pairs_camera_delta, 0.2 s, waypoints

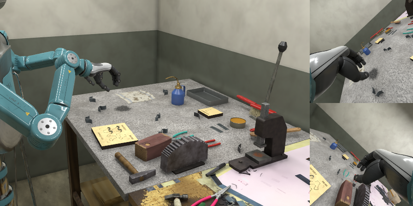R -175 -70 1344, 35 73 59, 72 -61 33, 24, tips 15 27 125, 24 67 125, 7 66 125. L -309 -114 1767, 34 83 44, -84 48 -25, 24, tips 15 -27 124, 24 -66 126, 6 -66 125. Base. Camera 717, 2 -94 -35

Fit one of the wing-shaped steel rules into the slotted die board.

R: position x=+0 y=+0 z=+0 rotation rx=-0.1 ry=+0.0 rz=+0.0 grip=-1 thumb thumb_x=+0 thumb_y=+0 thumb_z=+0 index index_x=+0 index_y=+0 index_z=+0 middle middle_x=+0 middle_y=-1 middle_z=+0 | L: position x=-21 y=-6 z=+61 rotation rx=-0.2 ry=-2.1 rz=+4.1 thumb thumb_x=+0 thumb_y=+0 thumb_z=+0 index index_x=+0 index_y=+0 index_z=+0 middle middle_x=+0 middle_y=+1 middle_z=+0
